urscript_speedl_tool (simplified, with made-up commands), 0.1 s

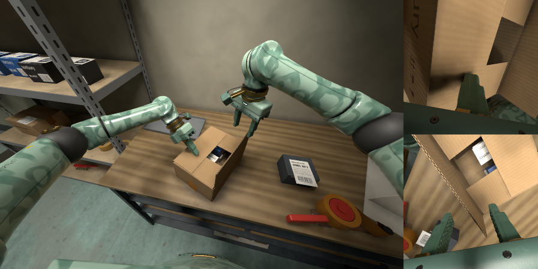R 144 315 346, 1 100 0, -55 0 83, 55. L -26 441 340, 55 74 -39, 59 -67 -45, 0. Base. Head 3 45. Camera 580, 0 71 71, 100 0 0

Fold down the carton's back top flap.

right: speedl(in_tool([-0.040, -0.038, 0.208, 0.02, -0.02, -0.98]), a=5)
right: rq_move(127)
left: speedl(in_tool([0.000, 0.000, 0.000, 0.00, 0.00, 0.00]), a=5)
left: rq_move(255)
set_base([0.000, 0.000, 0.00])
set_head([0.00, 0.00])
